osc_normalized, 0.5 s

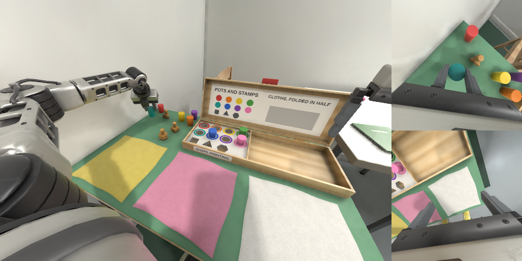R 452 -112 249, 0 0 -100, 0 -100 0, 110. L 477 612 95, 37 33 -87, 67 -74 1, 37. Base. Head 36 36. Camera 111 52 406, 65 48 -59, 59 -81 0

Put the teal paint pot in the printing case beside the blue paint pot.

[0.000, 0.000, 0.000, 0.000, 0.000, 0.000, -1.00, 0.096, -0.494, 0.110, 0.000, -0.003, -0.175, 0.42, 0.000, 0.000, 0.000, 0.000, 0.000]
